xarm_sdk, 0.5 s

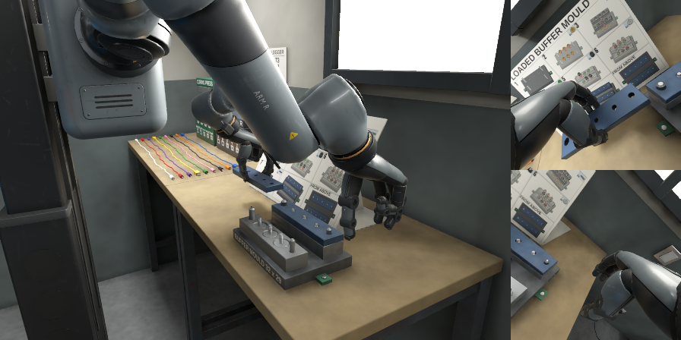R 401 -341 148, -1 -1 -100, 98 18 -1, 60, tips 16 8 124, 27 85 124, 6 85 125, -13 40 66. L 370 84 109, 4 1 -100, -99 -13 -4, 44, tips 16 -17 124, 26 -78 125, 6 -78 125, -14 -42 56. Base. Camera 55 -765 409, 33 89 -30, 93 -35 -3
right.set_servo_cartesian([401.0, -341.1, 148.0, -179.6, 0.4, 100.3])
right.set_gripper_position(535)
right.move_thumb(16.2, 8.0, 123.9)
right.move_index(27.0, 84.8, 124.5)
right.move_middle(5.6, 85.1, 124.6)
right.move_ring(-13.1, 40.3, 66.5)
left.set_servo_cartesian([369.7, 83.7, 108.9, -177.5, 0.0, -82.8])
left.set_gripper_position(390)
left.move_thumb(16.3, -17.2, 123.6)
left.move_index(26.3, -77.5, 124.7)
left.move_middle(5.6, -77.8, 124.7)
left.move_ring(-13.5, -42.5, 56.2)
base.move(0.0, 0.0, 0.0)

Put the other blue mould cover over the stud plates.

right.set_servo_cartesian([400.9, -341.6, 147.8, -179.6, 0.3, 100.4])
right.set_gripper_position(531)
right.move_thumb(16.3, 8.1, 124.0)
right.move_index(27.5, 84.6, 124.4)
right.move_middle(5.6, 85.4, 124.3)
right.move_ring(-13.3, 40.1, 66.0)
left.set_servo_cartesian([348.1, -33.2, 120.3, -177.5, 0.0, -82.9])
left.set_gripper_position(259)
left.move_thumb(19.7, -46.5, 115.4)
left.move_index(25.4, -61.3, 121.7)
left.move_middle(5.6, -62.5, 120.4)
left.move_ring(-13.3, -42.1, 56.9)
